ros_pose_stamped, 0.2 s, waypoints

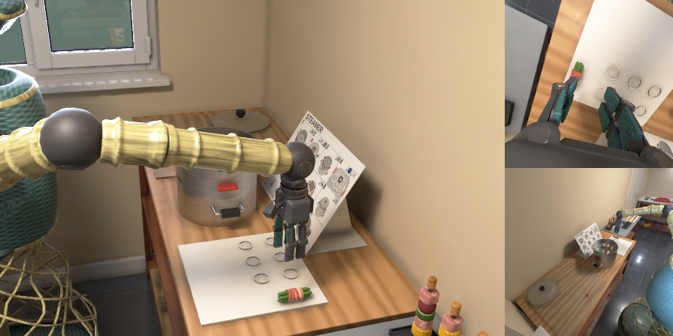R 831 -433 147, -1 1 -100, -30 95 1, 48. Base. Camera 598 -1535 927, 11 88 -45, 99 -11 3
pose: {position: {x: 0.8310, y: -0.4331, z: 0.1469}, orientation: {x: 0.151, y: -0.989, z: -0.005, w: 0.002}}
gripper: {position: 0.0480}
base: {forward: 0.0000, left: 0.0000, turn_left: 0.000}

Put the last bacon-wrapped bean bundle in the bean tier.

pose: {position: {x: 0.8425, y: -0.4596, z: 0.1076}, orientation: {x: 0.111, y: -0.994, z: -0.003, w: -0.002}}
